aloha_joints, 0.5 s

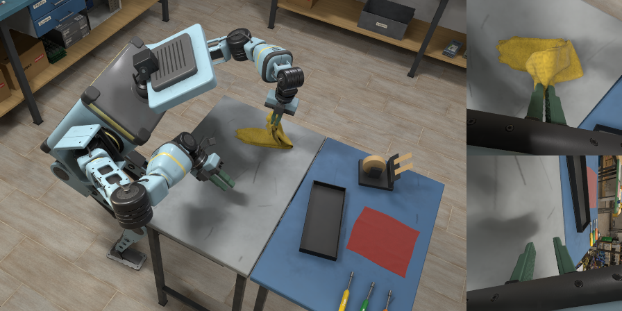R joints 152 40 -106 137 -126 84 12, 516 -140 898, 77 0 -63, 63 0 77, 30. L joints 150 25 -99 70 -65 103 -42, 592 166 950, -12 -1 -99, 99 4 -12, 6. Torso joints 244. Base. Camera 757 -1000 2061, -17 64 -75, 94 32 6
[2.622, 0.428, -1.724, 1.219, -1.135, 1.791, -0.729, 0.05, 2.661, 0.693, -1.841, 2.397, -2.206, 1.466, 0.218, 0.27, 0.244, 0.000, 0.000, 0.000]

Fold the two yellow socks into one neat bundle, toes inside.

[2.578, 0.598, -1.711, 1.577, -1.011, 1.751, -0.407, 0.04, 2.661, 0.693, -1.841, 2.396, -2.206, 1.467, 0.218, 0.27, 0.244, 0.000, 0.000, 0.000]
